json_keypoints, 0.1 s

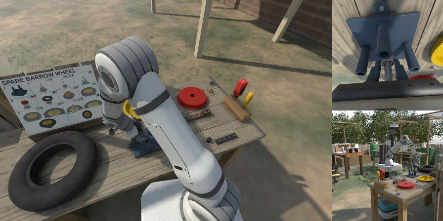R 433 207 87, 12 -49 -87, 97 22 1, 33. Base. Head -7 49. Camera 1 140 757, 65 -8 -75, -13 -99 0
{"arm": {"points": [418.5, 265.0, 191.0, 406.9, 200.6, 87.0, 458.4, 212.5, 87.3]}, "base": [0.0, 0.0, 0.000], "head": [-0.128, 0.854]}

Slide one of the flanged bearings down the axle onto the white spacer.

{"arm": {"points": [418.1, 265.1, 191.1, 409.5, 201.4, 87.2, 454.9, 211.8, 87.5]}}
